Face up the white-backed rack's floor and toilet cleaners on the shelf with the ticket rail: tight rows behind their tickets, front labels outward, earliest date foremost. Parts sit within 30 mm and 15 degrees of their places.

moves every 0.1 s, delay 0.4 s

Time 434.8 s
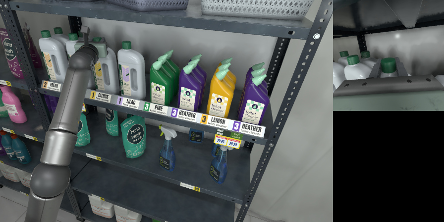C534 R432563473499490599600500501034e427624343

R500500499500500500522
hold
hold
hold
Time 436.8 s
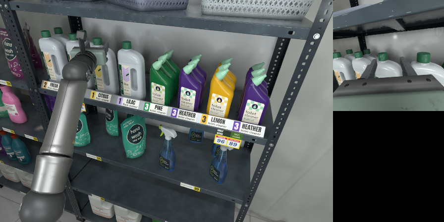C534 R439562449501489599600500499062e431627322

R523498465500507500500
R517499473500506500500
R512499482500505500500
R505499491
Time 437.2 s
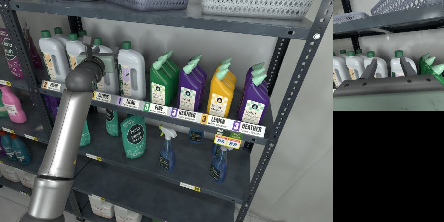C534 R453561432510489599600500490062e433631311

hold
hold
hold
hold
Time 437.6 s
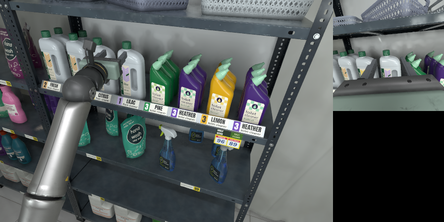C534 R461560420519489598598500481062e431633304

hold
R500500501
hold
R501500501
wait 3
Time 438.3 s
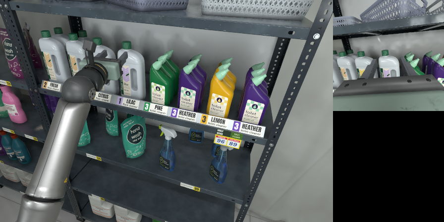C534 R462560419520489597598500480062e431633303

hold
hold
hold
hold
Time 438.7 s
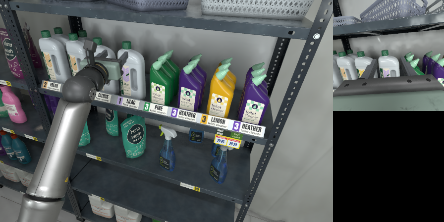C534 R462560419520489597598500480062e431633304

hold
hold
hold
hold
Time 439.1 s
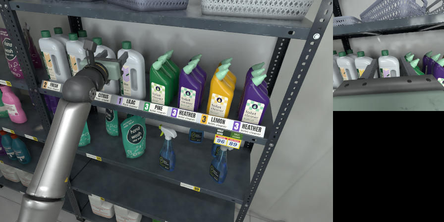C534 R462560419520489597598500480062e431633304

hold
hold
hold
hold
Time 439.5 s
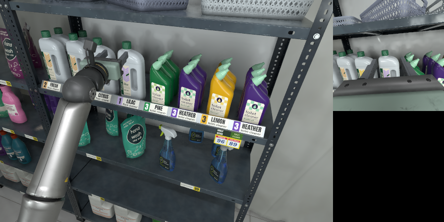C534 R462560419520489597598500480062e431633304

done
